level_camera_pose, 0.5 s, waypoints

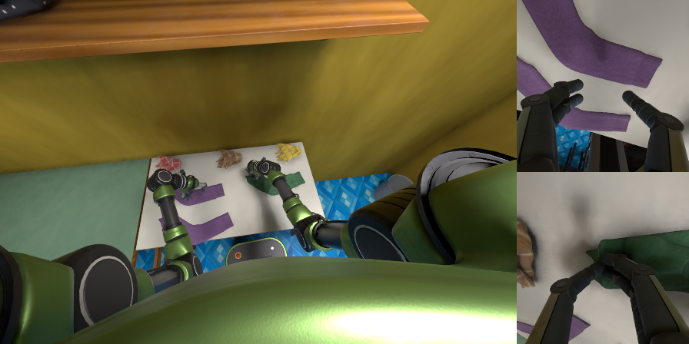R -39 926 451, -18 98 12, 80 22 -56, 0, tips 0 -6 146, 12 6 147, -12 5 147. L -315 833 302, 1 100 0, 89 0 45, 56, tips 0 37 145, 12 -36 146, -12 -36 146. Base. Head -11 63. Camera 945, 0 89 45, 100 0 0
R490731363482598512580522444000t500500500i500500500m500500500 L421708326501600500589500545056t500500500i500500500m500500500 B500500500 E500500

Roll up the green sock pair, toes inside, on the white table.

R491731363472594520577535446000t500527484i500479489m500478489 Lt500501500i500499500
